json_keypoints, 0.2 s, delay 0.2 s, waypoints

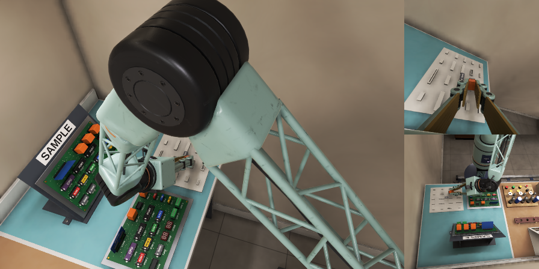R 631 -361 65, -21 -73 -65, -94 -3 33, 19. Camera 388 163 907, 21 -60 -77, -95 -32 -1
{"arm": {"points": [656.2, -273.0, 142.2, 649.7, -360.6, 58.2, 613.3, -361.8, 71.2]}}

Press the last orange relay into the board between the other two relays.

{"arm": {"points": [660.3, -263.4, 193.2, 651.0, -351.2, 110.6, 622.9, -352.1, 120.1]}}
